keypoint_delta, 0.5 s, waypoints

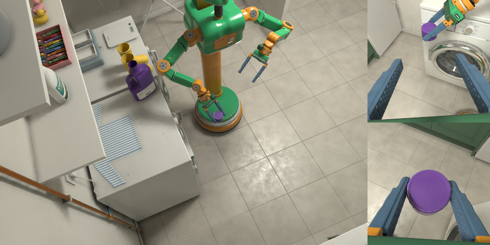R 22 1466 746, 48 72 -51, -74 1 -67, 57. L 181 1323 916, -61 51 -61, -73 -6 68, 80. Camera 2366, -11 89 44, 99 12 0

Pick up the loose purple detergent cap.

R599607563511500590581501556 L506717542521472433549461471
